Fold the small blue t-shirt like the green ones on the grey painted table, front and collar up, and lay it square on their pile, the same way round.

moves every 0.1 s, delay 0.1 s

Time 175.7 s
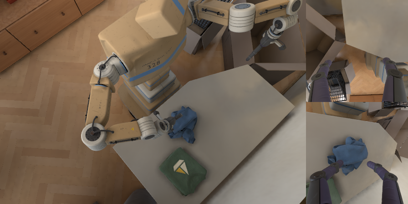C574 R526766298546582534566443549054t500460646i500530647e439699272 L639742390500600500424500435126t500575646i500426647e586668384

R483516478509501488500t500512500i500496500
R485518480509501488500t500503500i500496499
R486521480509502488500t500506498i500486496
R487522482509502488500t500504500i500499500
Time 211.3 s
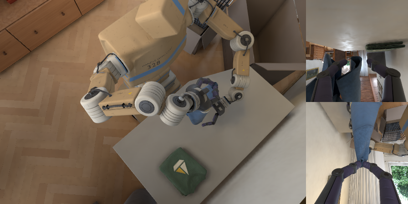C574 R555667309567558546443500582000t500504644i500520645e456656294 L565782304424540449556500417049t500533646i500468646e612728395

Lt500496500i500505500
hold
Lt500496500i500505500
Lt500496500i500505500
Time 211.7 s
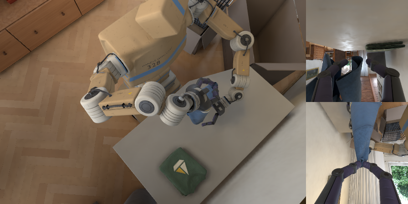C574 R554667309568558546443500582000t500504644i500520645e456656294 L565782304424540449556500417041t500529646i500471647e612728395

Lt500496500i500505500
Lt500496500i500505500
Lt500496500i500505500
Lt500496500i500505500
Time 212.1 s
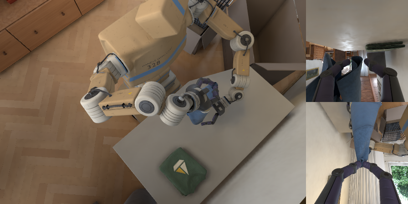C574 R554667309568558546443500582000t500504644i500520645e456656294 L565782304424540449556500417031t500524646i500477646e612728395

Lt500496500i500505500
Lt500496500i500505500
Lt500496500i500505500
Lt500496500i500505500
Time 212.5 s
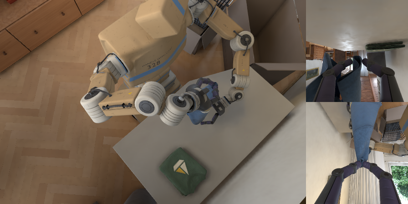C574 R554667309568558546443500582000t500504644i500520645e456656294 L565782304424540449556500417020t500519645i500483647e612728395

Lt500496500i500505500
Lt500496500i500505500
Lt500496500i500505500
Lt500496501i500505500
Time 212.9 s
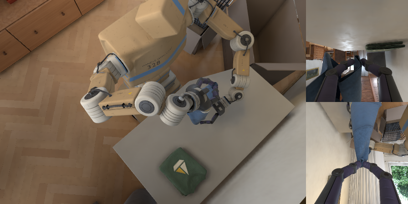C574 R555667309568558546443500582000t500504644i500520645e456656294 L565782304424540449556500417010t500514646i500488647e612728395

Lt500496501i500505500
Lt500496500i500505500
Lt500494500i500505500
Lt500494500i500506500
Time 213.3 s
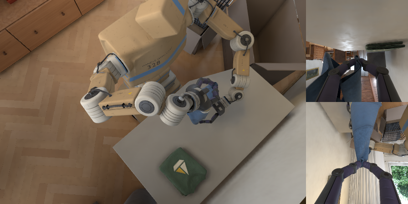C574 R554667309568558546443500582000t500504644i500520645e456656294 L565782304424540449556500417002t500511646i500493647e612728395

Lt500493499i500507499
Lt500493497i500510496
Lt500483492i500523488
Lt500475486i500534479
Lt500473484i500537475
hold
Li500537476
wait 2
R498500500498499498500 L504497506498500498500
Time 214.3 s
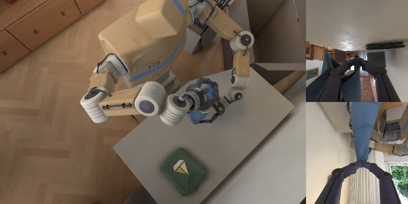C574 R555667309568558546443500582000t500504644i500520645e456656294 L565782304424540449556500417000t500509648i500493648e612728395

R498501499496497496500 L510494511495500495500
R497502497493495493500 L517490517492501493500
R497503495490493492500 L522488521489502491500
R496504494489493491500 L524486522488502490500e515485526
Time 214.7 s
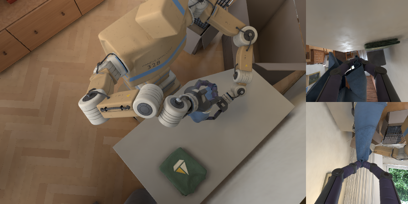C574 R554668308569556545440510579000t500504644i500520645e454657293 L570780309427541446555489417000t500509648i500493648e616726401

R495505494489492491500 L524484522488501490500
R494506493489492491500 L523482522488502490500
R495507491489492490500 L522481522488502489500
R495507491489492490500 L522480521488502489500
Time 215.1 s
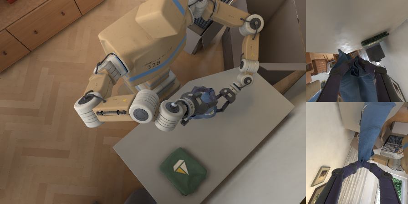C574 R552671304572554544434534567000t500504644i500520645e449660290 L582772319433541439549463421000t500509648i500493648e624718416

R494508492490492491500 L521479519488502490500
R493508491489493491500 L520478518487502490500
R493509490489493490500 L520476519487502490500
R493509490489492490500 L518475518487502490500
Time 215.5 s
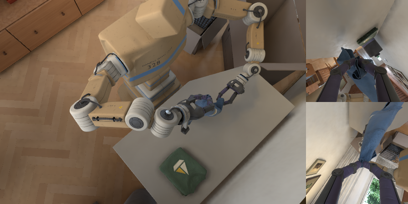C574 R550675300574552543433552552000t500504644i500520645e444663287 L592763326437539433540442429000t500509648i500493648e626713428

R493510489489492491500 L517475517488502489500
R493510489487493490500 L517474516488502488500
R492510490486494490500 L516473515489502487500
R492509490485496490500 L514473514489502486500
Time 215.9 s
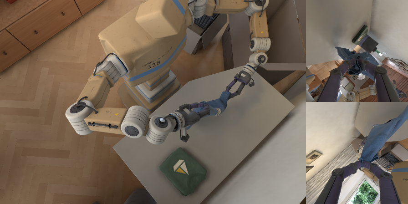C574 R547679295576550542436569534000t500504644i500520645e439666285 L599753332441537428528425440000t500509647i500493648e627708438

R491510489485496489500 L514471513489502485500
R491512489485496489500 L513470512490502485500
R491513488486497489500 L512469512491502485500e497485517
R491513488486497490500 L512467512490502485500e495484515
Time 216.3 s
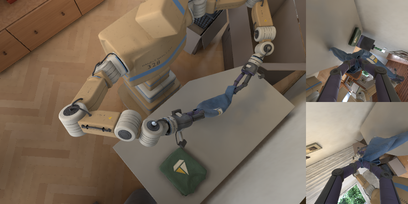C574 R544685290582546535447583514000t500504644i500520645e432670284 L606741337448537423508413452000t500509647i500493648e626703447

R491512489486497490500 L511467511490502486500e495488513
R491513489486497490500 L510467510491502486500
R491513488486497490500e486509498 L509466510491502486500
R491514488487497491500 L509466509491502486500
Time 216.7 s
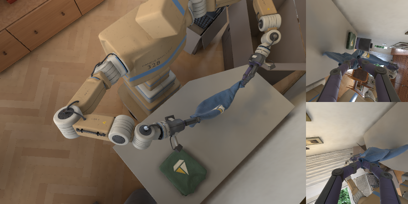C574 R541691285586541530459591494000t500504644i500520645e425675283 L611728341453536419489407465000t500509647i500493648e624698454

R491513488487497491500 L508467508492502487500
R491515488487497491500 L508466508492502487500
R491514488488497491500 L507465508492501488500
R490514488488497491500 L507465508491501488500
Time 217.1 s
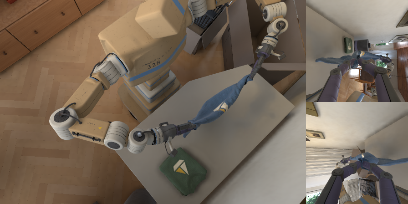C574 R538697280590535527471592475000t500504644i500520645e420681282 L615714344458534416471407477000t500509647i500493648e622695458

R491513489488497492500 L506467507492502488500
R492511491490498493500 L505471505493502490500
R494508493493499495500 L503479503496501493500
R496504496 L501487502497500496500
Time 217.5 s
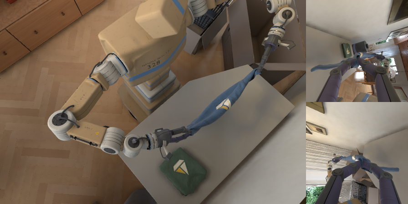C574 R535702276592530524481590461000t500504644i500520645e416686282 L618703346460531414458410487000t500509647i500493648e621693460

hold
hold
hold
hold
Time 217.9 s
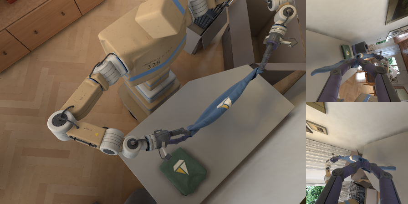C574 R535702275592530524481590460000t500504644i500520645e416687282 L618702346461531413457411488000t500509647i500493648e621693460

L499499501
R500498501
hold
hold
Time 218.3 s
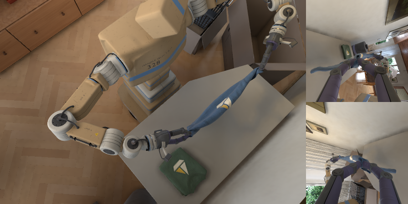C574 R535702275592530524481590460000t500504644i500520645e416686282 L618702346461530413457411488000t500509647i500493648e621693460

hold
hold
hold
hold
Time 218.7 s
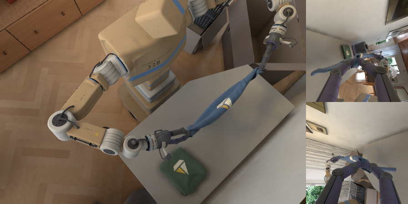C574 R535702275592530524481590460000t500504644i500520645e416686282 L618702346461530413457411488000t500509647i500493648e621693460

hold
hold
hold
hold
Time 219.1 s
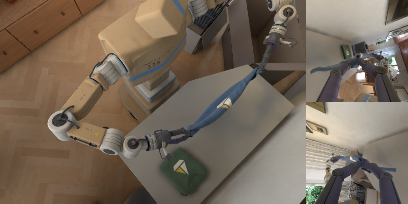C574 R535702275592530524481590460000t500504644i500520645e416686282 L618702346461531413457411488000t500509647i500493648e621693460

hold
hold
hold
hold
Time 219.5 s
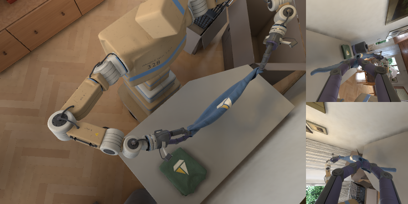C574 R535702275592530524481590460000t500504644i500520645e416686282 L618702346461531413457411488000t500509647i500493648e621693460

hold
hold
hold
hold
hold
hold
hold
hold
hold
hold
hold
hold
hold
hold
hold
hold
hold
hold
hold
hold
hold
hold
hold
hold
hold
hold
hold
hold
hold
hold
hold
hold
hold
hold
hold
hold
hold
hold
Lt500474485
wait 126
Li500538475
hold
hold
hold
hold
hold
hold
hold
R502499498 L502499498500499500500
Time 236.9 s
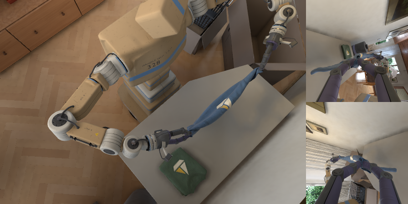C574 R535702275592530524481590460000t500504644i500520645e416686282 L618702346461530413457411488000t500508647i500492649e621693460

R506499494500502500500 L506500494500497500500
R511499489500505500500 L511501489500495500500
R513500486500506499500 L515502487500494500500
R514500485500507499500 L516503486500493501500
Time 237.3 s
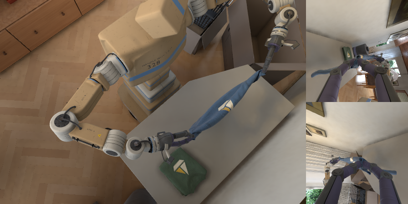C574 R539702271593530520479590461000t500504644i500520645e420685281 L622703342466531411458411485000t500508647i500492649e622693457

R515501485500507500500 L515503485500493501500
R515501485500507500500 L515503485500493500500
R515502485500508500500e515494497 L515504485500492500500
R514502484500508499500e515494498 L515505485500492500500
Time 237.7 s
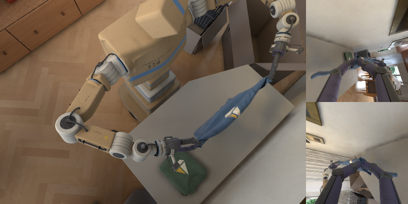C574 R545703264595530512476590464000t500504644i500520645e424684279 L628704336473531409460410482000t500508647i500492649e623692454

R514503485500508499500e515497497 L515504486500492500500
R514504485500509500500 L515505486500491501500
R514503485500509500500 L514505485499491501500
R513504485501508500500 L514507485499492501500
